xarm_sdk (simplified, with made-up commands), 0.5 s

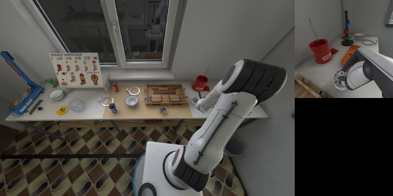R 628 -249 851, 60 18 -78, 29 -96 1, 4, tips 21 47 177, 22 83 179, 9 62 94, -14 58 83, -30 58 75. Base. Camera 16 164 1589, 61 7 -79, 11 -99 0
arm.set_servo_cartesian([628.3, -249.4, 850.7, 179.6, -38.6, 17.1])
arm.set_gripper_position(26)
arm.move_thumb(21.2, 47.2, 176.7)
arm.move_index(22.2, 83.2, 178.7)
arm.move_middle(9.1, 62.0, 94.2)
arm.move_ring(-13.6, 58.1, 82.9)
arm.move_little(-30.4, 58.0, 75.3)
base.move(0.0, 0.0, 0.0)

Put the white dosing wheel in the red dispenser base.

arm.set_servo_cartesian([628.5, -248.9, 874.2, 179.6, -38.5, 17.1])
arm.set_gripper_position(0)
arm.move_thumb(22.4, 61.8, 172.7)
arm.move_index(24.3, 69.0, 174.2)
arm.move_middle(9.2, 63.2, 88.7)
arm.move_ring(-14.2, 60.6, 79.6)
arm.move_little(-30.4, 59.0, 72.3)
